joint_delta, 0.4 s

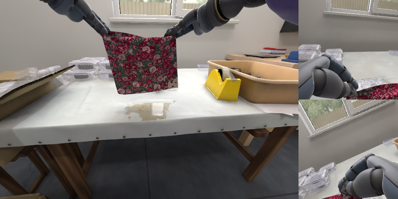R joints 70 39 -53 109 29 -58 116, 654 -119 1013, 43 78 -46, 87 -49 -1, 0, tips 18 40 106, 26 42 107, 7 42 107. L joints 122 36 -113 93 75 -29 96, 661 90 1020, 10 -68 -72, -99 -14 0, 0, tips 16 -36 107, 26 -42 107, 7 -42 107. Torso joints 246. Head -6 27. Camera 263 -9 989, 88 -9 -47, -10 -100 0

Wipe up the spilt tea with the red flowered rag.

R500500500501500500500500t504532481i500477484m500486492 Lt506462480i500524484m500515492
